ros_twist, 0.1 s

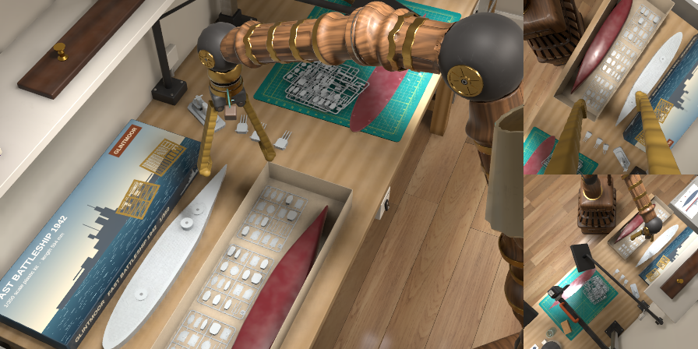R 640 449 1053, -5 1 -100, 6 100 0, 127. Camera -434 680 2307, 62 -17 -77, -32 -94 -6

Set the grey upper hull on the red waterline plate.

twist: {linear: {x: 0.094, y: 0.066, z: -0.122}, angular: {x: 0.13, y: 0.53, z: -0.61}}
gripper: {position: 0.104}
